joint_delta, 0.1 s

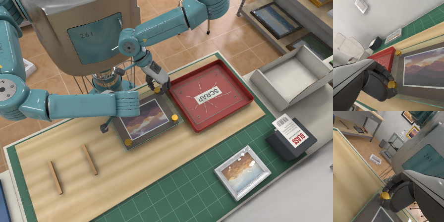R joints 93 16 -95 83 118 -102 -119, 396 -81 66, 0 -1 -100, -99 -15 0, 16, tips 15 29 124, 25 61 126, 6 60 125. L joints 111 17 -114 128 69 -99 152, 395 109 70, 0 0 -100, -77 -64 0, 16, tips 15 -29 124, 24 -61 125, 6 -60 125. Torso joints 287. Base. Camera 770 -123 768, -36 28 -89, 51 86 6

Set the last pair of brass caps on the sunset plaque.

R500500500500499501500485t503516495i497490496m500494497 L497500498497497502498485t501484495i498508497m500507497 B500500500
